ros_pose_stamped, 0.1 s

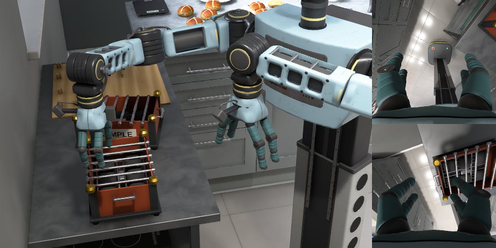R 597 -188 231, 0 -1 -100, -71 -71 0, 69, tips 19 -43 131, 19 43 132, -19 43 131, -19 -43 131. L 397 110 296, 0 0 -100, 0 -100 0, 112, tips 19 66 131, 19 -66 131, -19 -66 131, -19 66 131. Base. Camera 1124 804 960, -54 -67 -51, -76 65 -4
right_pose: {position: {x: 0.5967, y: -0.1881, z: 0.2310}, orientation: {x: 0.924, y: -0.383, z: 0.003, w: 0.002}}
right_gripper: {position: 0.0695}
right_thumb: {thumb_x: 0.0188, thumb_y: -0.0428, thumb_z: 0.1313}
right_index: {index_x: 0.0186, index_y: 0.0429, index_z: 0.1315}
right_middle: {middle_x: -0.0186, middle_y: 0.0428, middle_z: 0.1312}
right_ring: {ring_x: -0.0186, ring_y: -0.0428, ring_z: 0.1314}
left_pose: {position: {x: 0.3972, y: 0.1096, z: 0.2960}, orientation: {x: 1.000, y: 0.000, z: -0.001, w: 0.000}}
left_gripper: {position: 0.1117}
left_thumb: {thumb_x: 0.0186, thumb_y: 0.0661, thumb_z: 0.1310}
left_index: {index_x: 0.0186, index_y: -0.0661, index_z: 0.1310}
left_middle: {middle_x: -0.0186, middle_y: -0.0661, middle_z: 0.1310}
left_ring: {ring_x: -0.0186, ring_y: 0.0661, ring_z: 0.1310}
base: {forward: 0.0000, left: 0.0000, turn_left: 0.000}

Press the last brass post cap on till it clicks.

finished: true
